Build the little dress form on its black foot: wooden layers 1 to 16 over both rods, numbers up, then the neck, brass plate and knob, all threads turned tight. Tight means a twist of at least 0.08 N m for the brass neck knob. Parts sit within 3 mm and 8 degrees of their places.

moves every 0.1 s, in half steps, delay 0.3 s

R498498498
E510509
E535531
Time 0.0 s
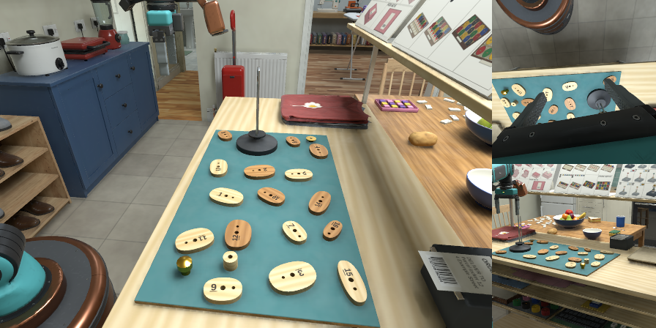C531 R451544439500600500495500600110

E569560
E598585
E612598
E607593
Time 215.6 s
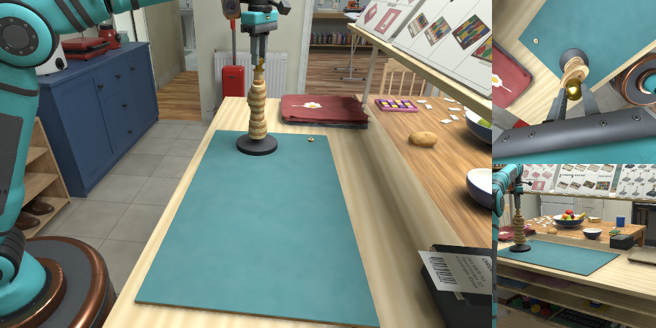C531 R508546465500600500426500432027

R497496497500622500500
R498498498500624500500
R497498496500624500500
R497498497500622500500
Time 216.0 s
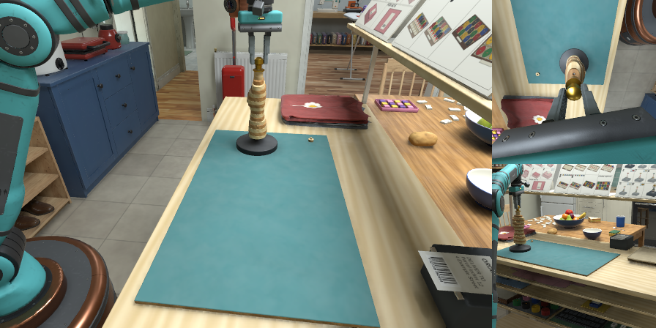C531 R508546465500600500401500517027

R498498497500622500500
R497498497500622500500
R497498498500622500500
R497498497500622500500
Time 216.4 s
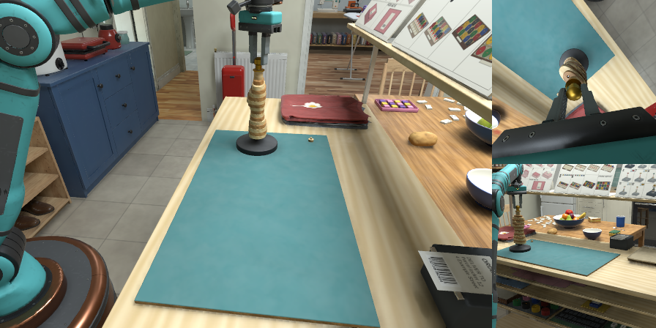C531 R508546465500600500437500578027

R498498498500624500500
R498498498500624500500
R497498497500622500500
R496496497500622500500
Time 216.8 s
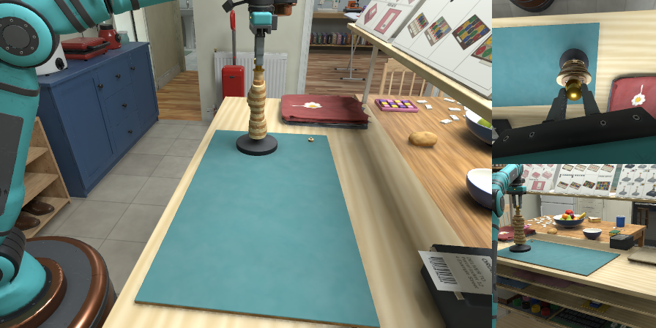C531 R508546465500600500524500597027

R498496497500622500500
R497496497500622500500
R497496496500622500500
R497498497500624500500
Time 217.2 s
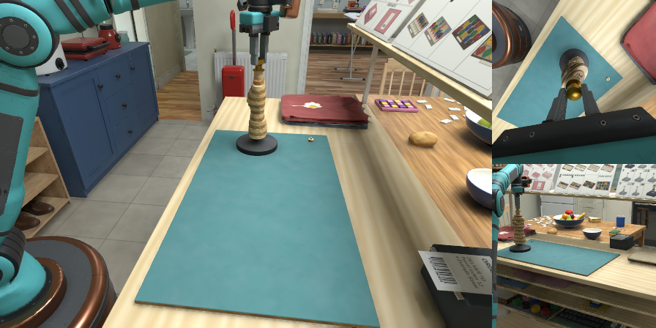C531 R508546465500600500582500558027

R498498498500624500500
R498498496500622500500
R497498497500608500500
R498496497500568500500
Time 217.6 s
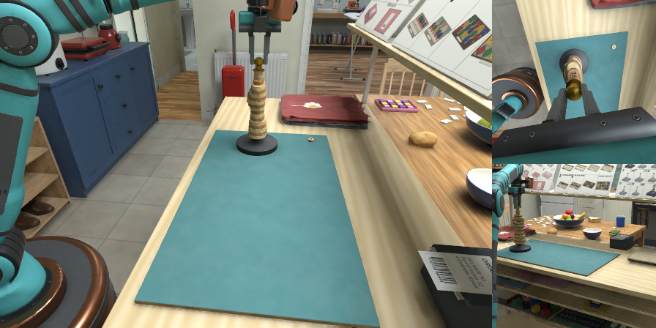C531 R508546465500600501598500480027

R497496497499528501500
hold
hold
R497496497500500500500
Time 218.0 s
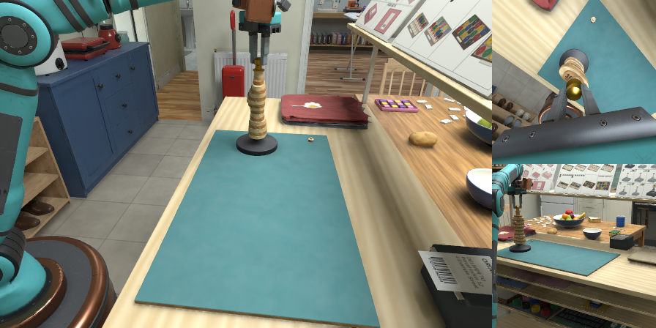C531 R508546465500600500569500428027

hold
R497496497500500500510
hold
hold
R499498499
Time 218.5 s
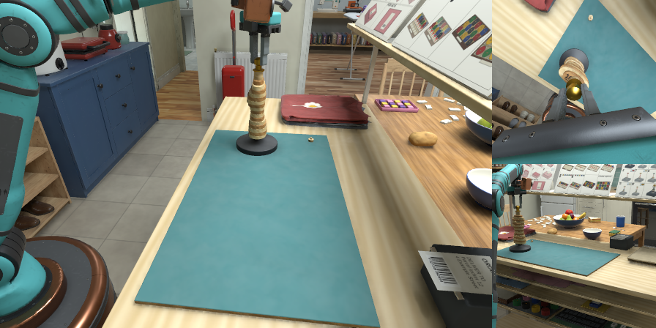C531 R508546465500600500569500427027

R499498499500486500500
R499498499500446500500
R497498497500406500500
R498498497500384500500
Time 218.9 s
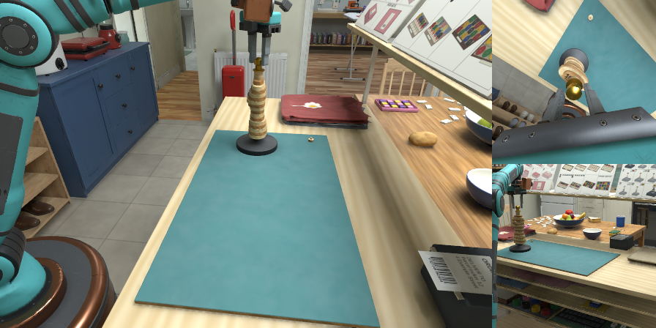C531 R508546465500600500571500429037

R498496496500380500500
R498496499502380499500
R498496498502380500500
R498498498500378498500
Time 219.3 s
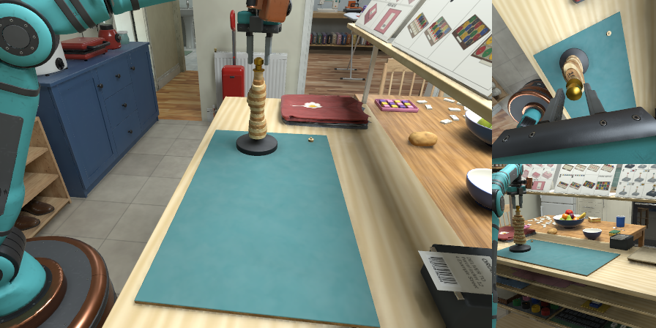C531 R508546465500600500600500490037

R499498498501378498500
R496498498501378498500
R497496497500380500500
R498496497500380500500
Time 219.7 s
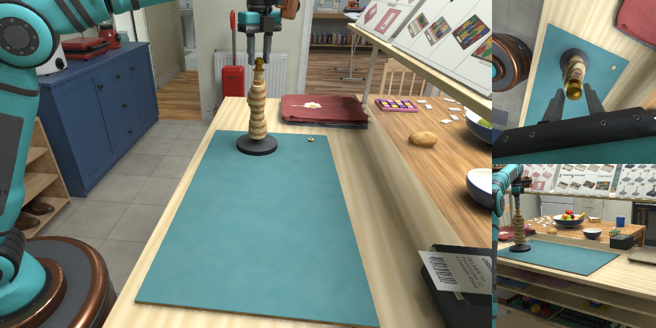C531 R508546465500600500576500565037

R499496498500380500500
R500496498502378500500
R498496498502378500500
R496498497502380500500
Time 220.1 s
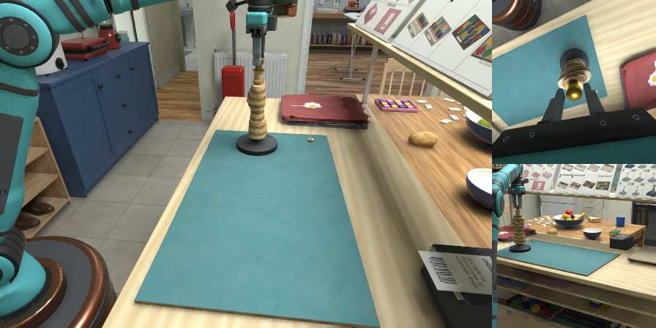C531 R508546465500600499496501600037

R497498497500380500500
R498496496500380500500
R499496499500378500500
R499496498500378500500
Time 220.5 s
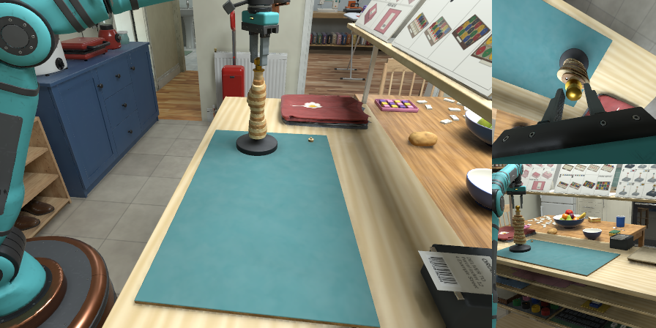C531 R508546465500600500432500573037

R499498498500380500500
R497498496500380502500
R498498498500380502500
R498496498500378500500
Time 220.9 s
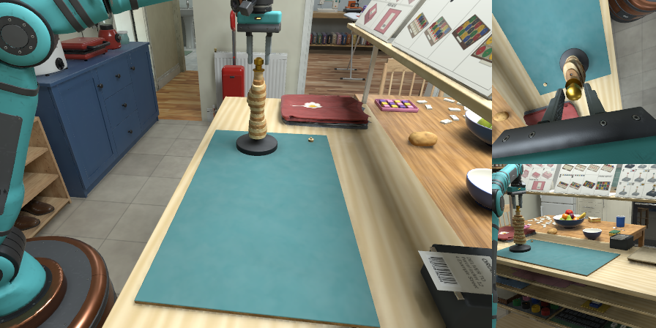C531 R508546465501600500400501501037

R498496499498378499500
R497496498498380499500
R497498497500380500500
R498498497500384500500
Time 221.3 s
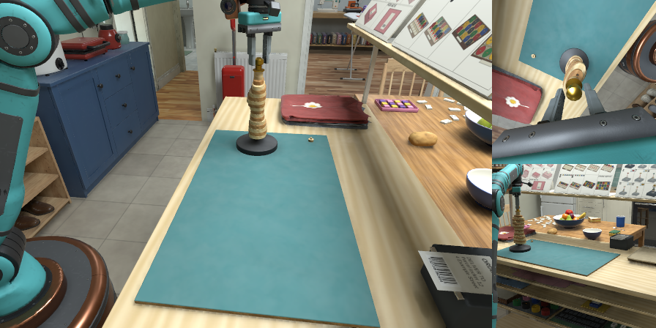C531 R508546465500600500438500422037

R499496496500412500500
R498496498498448500479
R498498498498478500500
hold
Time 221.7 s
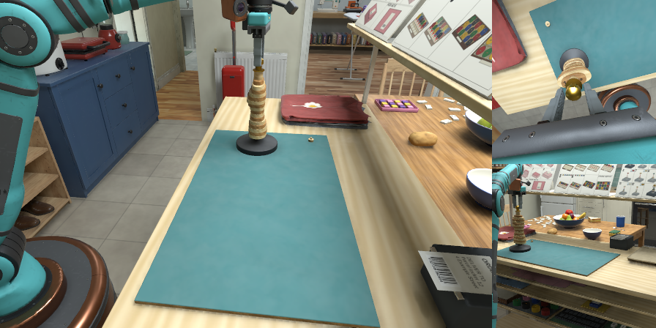C531 R508546465500600501500501400037

R498498498
R498498498500506500500
R498498498500542500500
R498498498500584500500
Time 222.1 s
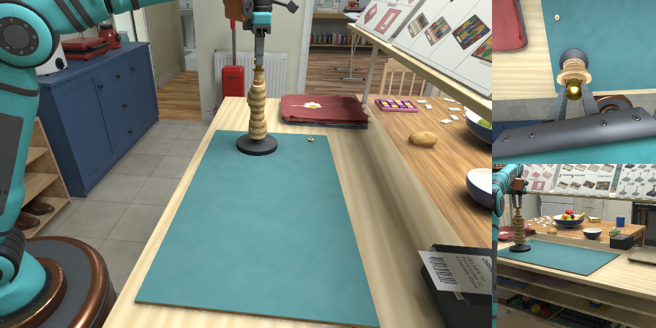C531 R508546465500600500506500400027

R498498498500614500500
R497498496500622500500
R497498497500622500500
R498498497500622500500
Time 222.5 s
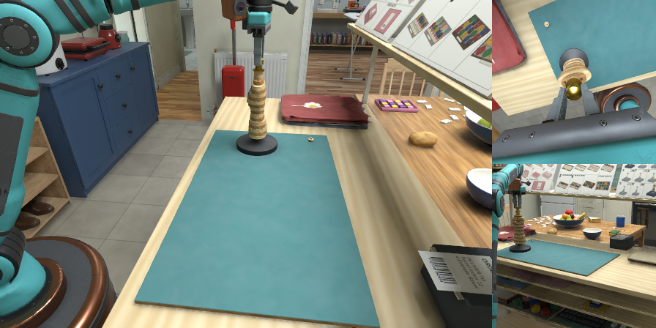C531 R508546465500600500461500408027

R497498497500622500500
R498498496500622500500
R497498497500622500500
R498498498500624500500
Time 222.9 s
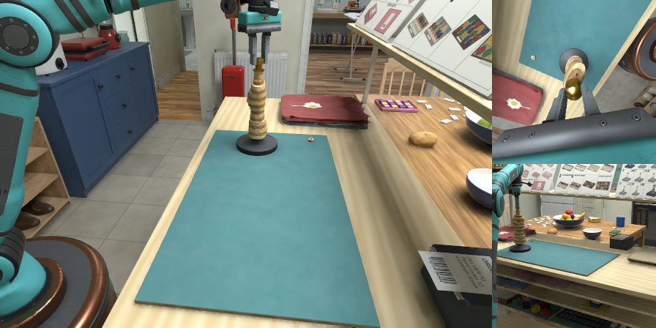C531 R508546465500600500403500475027

R498498496500624500500
R497498497500622500500
R496498497500622500500
R498498497500622500500
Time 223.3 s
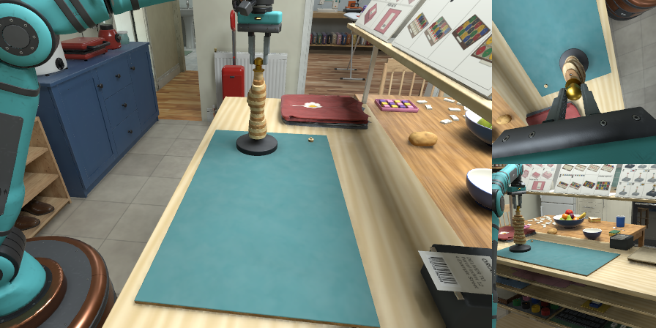C531 R508546465500600500416500554027

R497498497500622500500
R497498496500622500500
R497498497500624500500
R496498498500624500500
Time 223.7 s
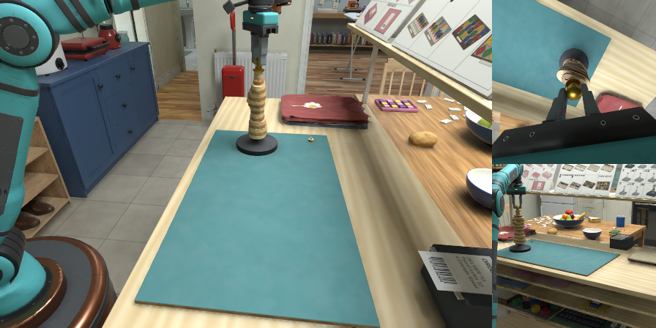C531 R508546465500600500481500598027

R498498498500622500500
R497498497500622500500
R496498498500622500500
R497498497500622500500
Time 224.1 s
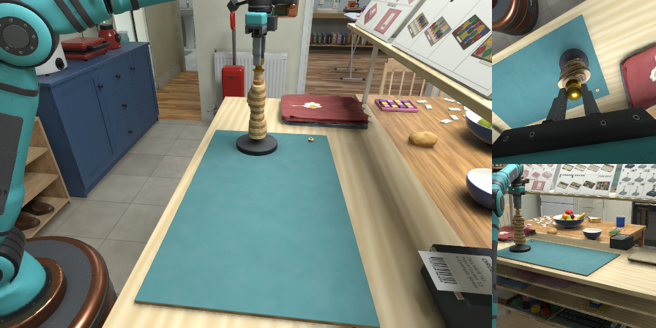C531 R508546465500600500550500586027

R497498498500622500500
R497498497500624500500
R498498498500624500500
R498498498500622500500
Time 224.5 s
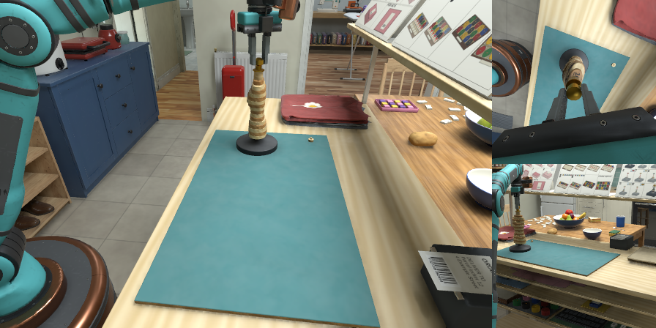C531 R508546465500600500599500513027

R498498498500622500500
R497498497500594500500
R498498497500550500500
hold
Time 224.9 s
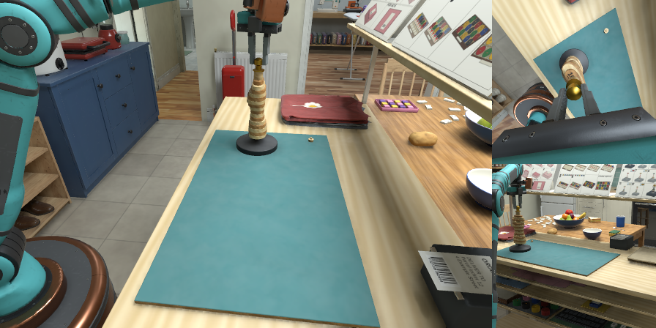C531 R508546465500600500583500444027

hold
R497498497500500500510
hold
hold
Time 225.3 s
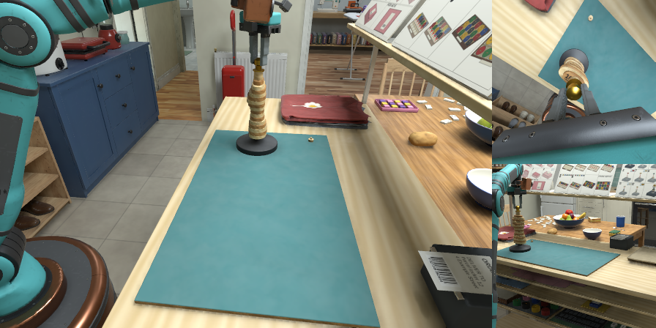C531 R508546465500600500569500428027

hold
hold
R499496499500472500500
R499496499500428500500
R499498499500394500500
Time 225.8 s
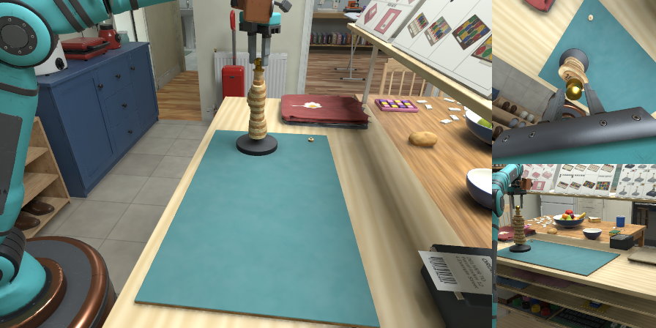C531 R508546465500600500569500428037

R498498497500380500500
R497496497500378500500
R497496497500376500500
R498496498500376500500
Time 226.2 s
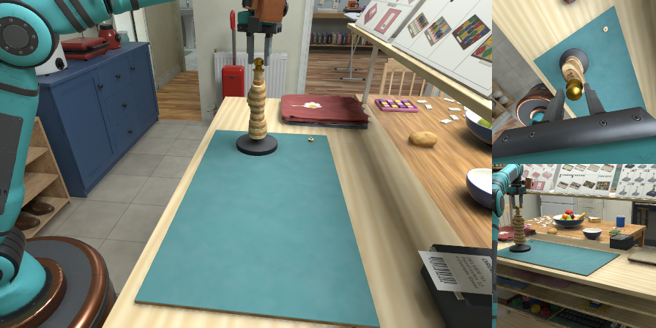C531 R508546465500600500599500488037

R498498498500378498500
R498498499501378498500
R497496498501378498500
R497496497501378501500
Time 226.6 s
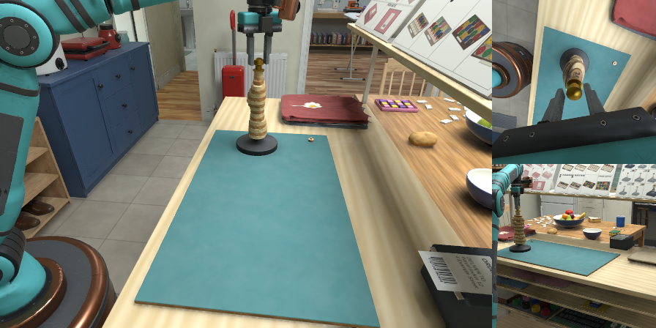C531 R508546465500600499582501557037

R498496497501378502500
R499498498502378499500
R498498498502378500500
R498496498500378500500
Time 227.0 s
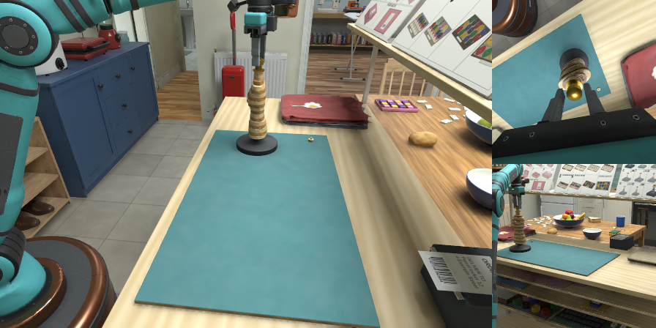C531 R508546465500600500515501599037

R499496498500376500500
R499498497500376500500
R497496498502378501500
R497496497501378502500
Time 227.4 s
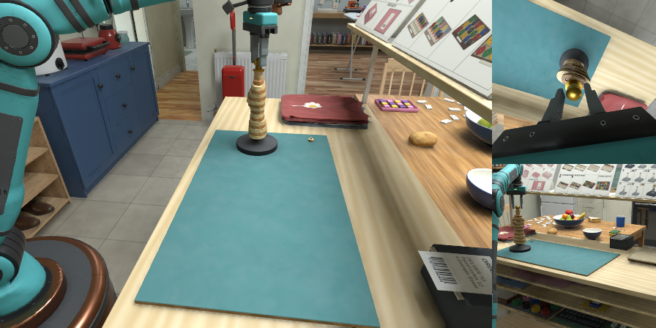C531 R508546465500600500438500579037

R498496496500378500500
R497498497500378500500
R498498498500378500500
R498498498500378500500
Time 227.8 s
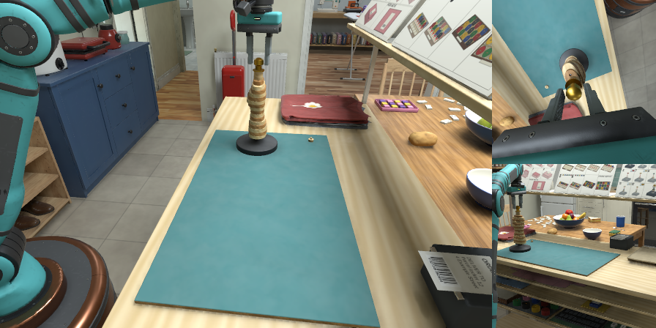C531 R508546465500600500400500509037

R499498497500378500500
R498496499500400500500
R499496499500436500479
R499496498498472501500
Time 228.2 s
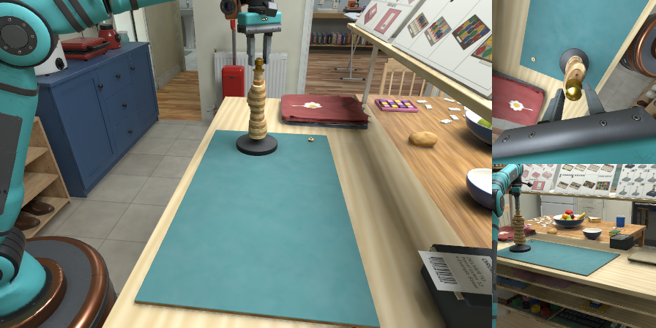C531 R508546465500600501432501427037

hold
R496498498500498500500
R496498498500500500500
R498498497500528500500
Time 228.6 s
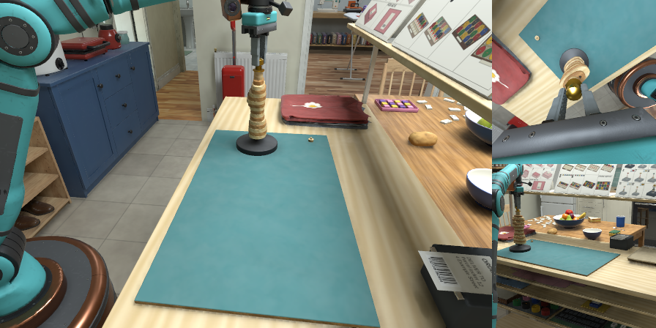C531 R508546465500600500448500415027

R498498497500572500500
R498498497500606500500
R497498497500620500500
R497498498500622500500
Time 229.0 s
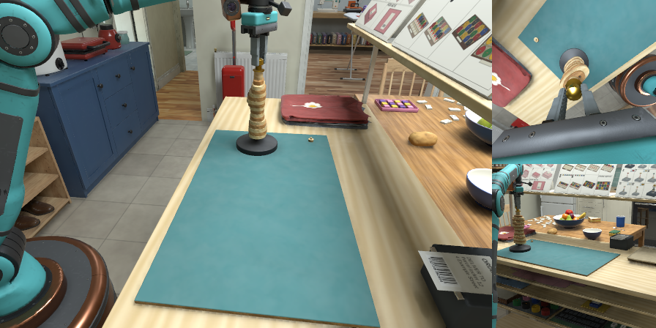C531 R508546465500600500432500426027

R496498498500622500500
R497498497500622500500
R498498498500622500500
R498498498500622500500
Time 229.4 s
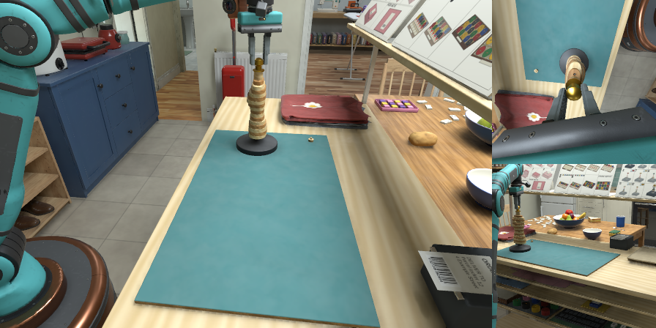C531 R508546465500600500400500498027

R497498497500622500500
R498498497500622500500
R497498497500622500500
R497498498500622500500
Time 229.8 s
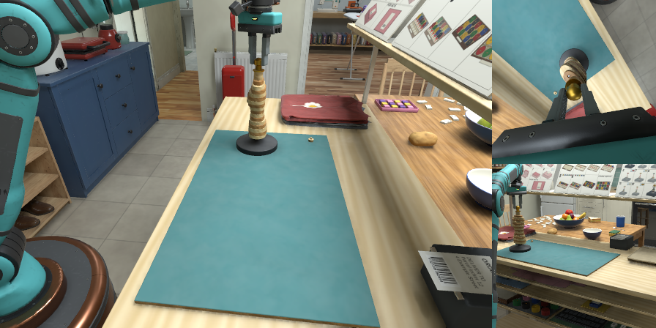C531 R508546465500600500437500578027

R497498497500622500500
R498498498500622500500
R498498498500624500500
R498498499500624500500
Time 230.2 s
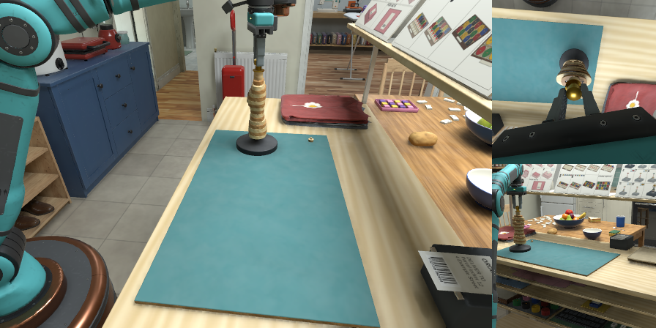C531 R508546465500600500503500600027

R498498496499624498500
R498498497499622498500
R497496497500590500500
R497496498500548500500
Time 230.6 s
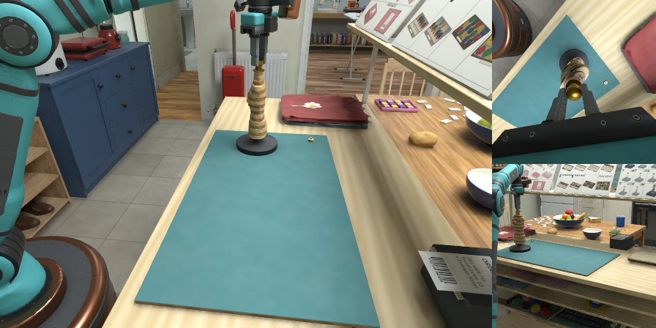C531 R508547465500600500574500567027

hold
hold
hold
R497496497500538500500
